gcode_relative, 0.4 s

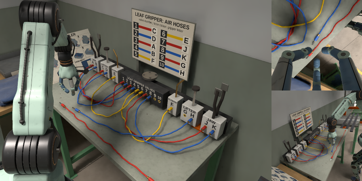R 318 415 134, 0 -1 -100, -99 -17 0, 30, tips 0 -23 146, 20 11 146, -20 11 147. Base. Camera -113 -495 752, 59 60 -54, 72 -70 0

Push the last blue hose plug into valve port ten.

G91 G1 X6.4 Y-13.6 Z-36.7 A-1.2 B1.1 C0.8 S30.1
